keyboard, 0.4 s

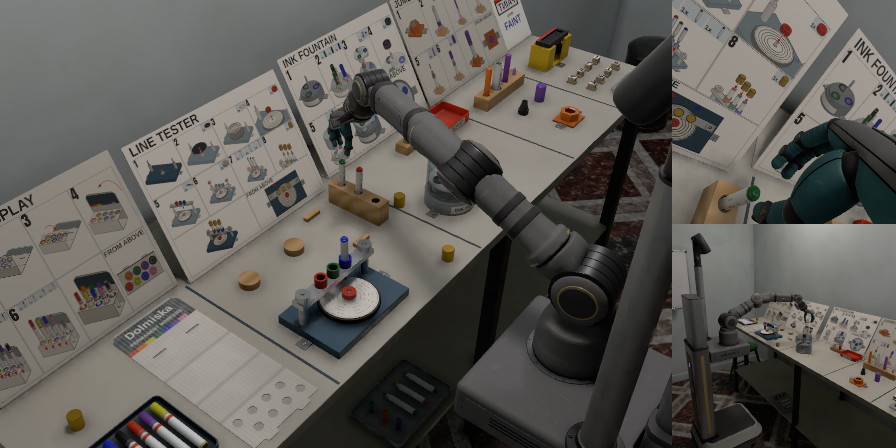R 7 924 1437, 1 100 -1, -45 1 89, 32, tips 13 17 105, 20 62 106, 6 61 105. Base. Camera 1920, 0 62 78, 100 1 0

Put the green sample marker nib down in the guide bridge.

> a1 f3 w3
